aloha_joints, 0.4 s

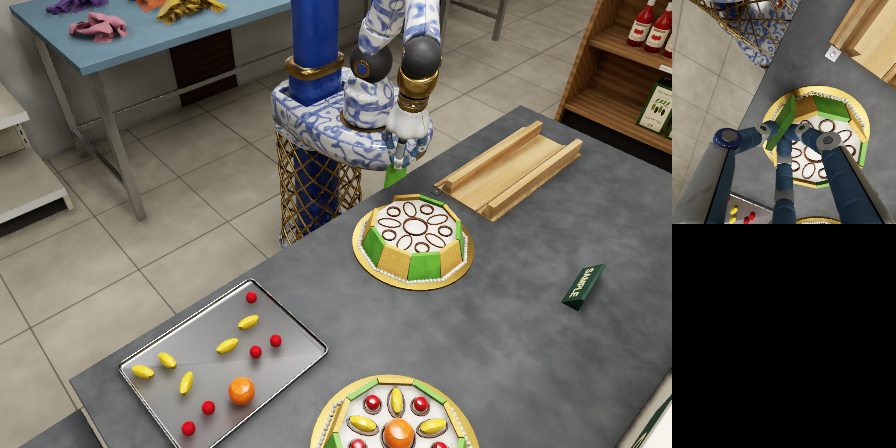R joints -18 15 -58 113 11 65 -45, 357 -205 995, -9 1 -100, 100 0 -9, 5, tips 0 -16 147, 6 5 146, -7 4 146. Torso joints 494. Base. Camera 931 -932 1675, -53 49 -69, 68 74 1
[-0.308, 0.257, -1.011, 1.963, 0.186, 1.128, -0.782, 0.04, 0.000, -0.016, 0.147, 0.006, 0.005, 0.146, -0.007, 0.004, 0.146, 0.494, 0.000, 0.000, 0.000]

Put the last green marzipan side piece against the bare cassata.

[-0.082, 0.415, -0.936, 1.951, 0.322, 1.024, -1.000, 0.00, 0.000, -0.009, 0.144, 0.000, 0.000, 0.142, -0.001, 0.000, 0.142, 0.494, 0.000, 0.000, 0.000]
